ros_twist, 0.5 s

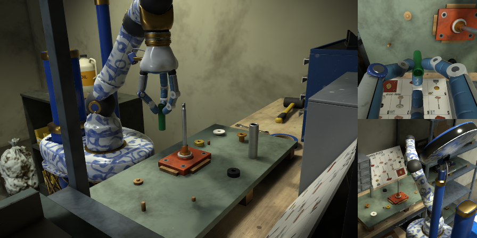R 490 -145 273, 0 -1 -100, 51 86 0, 12, tips 0 -14 146, 13 7 146, -12 7 146. Base. Camera 966 -675 477, -59 74 -31, 79 61 -3

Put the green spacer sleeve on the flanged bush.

twist: {linear: {x: -0.055, y: 0.204, z: 0.082}, angular: {x: 0.00, y: 0.00, z: 0.00}}
gripper: {position: 0.000}
thumb: {thumb_x: 0.000, thumb_y: 0.000, thumb_z: 0.000}
index: {index_x: 0.000, index_y: 0.000, index_z: 0.000}
middle: {middle_x: 0.000, middle_y: 0.000, middle_z: 0.000}
cmd_vel: {linear: {x: 0.000, y: 0.000}, angular: {z: 0.000}}
